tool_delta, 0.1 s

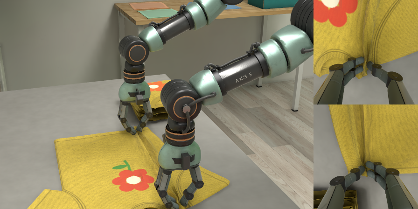R -68 560 1163, -1 100 0, -96 -1 -28, 2, tips 0 -11 146, 12 8 147, -12 10 147. L 42 561 801, 0 100 0, 96 0 28, 5, tips 0 11 145, 12 -12 146, -12 -12 146. Base. Camera 1379, 0 39 92, 100 1 0

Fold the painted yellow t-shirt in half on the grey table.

R500499504500500500498t500500499i500495499m500494499 L500501503500500500495t500497500i500504500m500503500 B500500500
